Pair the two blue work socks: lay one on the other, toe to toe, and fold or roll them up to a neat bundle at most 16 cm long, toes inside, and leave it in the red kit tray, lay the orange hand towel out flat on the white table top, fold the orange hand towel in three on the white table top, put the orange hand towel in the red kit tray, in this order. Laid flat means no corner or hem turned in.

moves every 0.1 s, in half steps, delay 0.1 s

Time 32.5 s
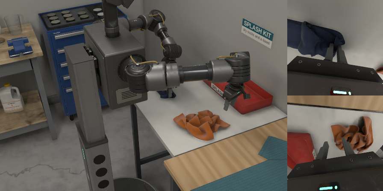C534 R597759600489599513424500435044e584667537 L526787673500600500541500409011e508686722

L500504500500500500495
hold
hold
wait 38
L496492505
L493476512498500499500
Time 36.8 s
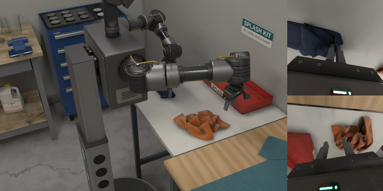C534 R597759599489599513424500435044e584667537 L526787673500600501541501409007e509686722

L489454521
L485436531496500498500
L481432542491500496500e441442560
L474440552483500493500
L470456563476500490500
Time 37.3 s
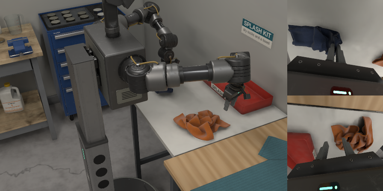C534 R597759599489598513424500435044e584667537 L523775679502600497541497409007e501676730

L468474567470500488500
L468498569467500486500
L469516565466500484500
L474532559467500485500
L478540549471500486500
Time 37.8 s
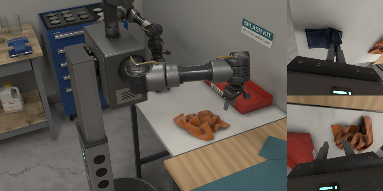C534 R597759600489599513424500435044e584667537 L515770696512595472539469413007e463677750

L482546540475500488500e439522507
L488546530480500490500e462522502
L492538520488500493500e478520500
L494526510491498496500
L496512505
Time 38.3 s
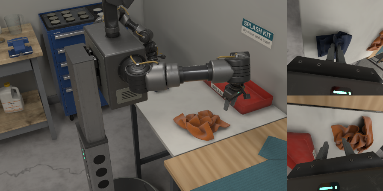C534 R597759600489599513424500435044e584667537 L511782706521586453535448422007e448683752

hold
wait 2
L500500500500500500540
L500498500500500500540
L499494502501502498540
L499488502501506498540
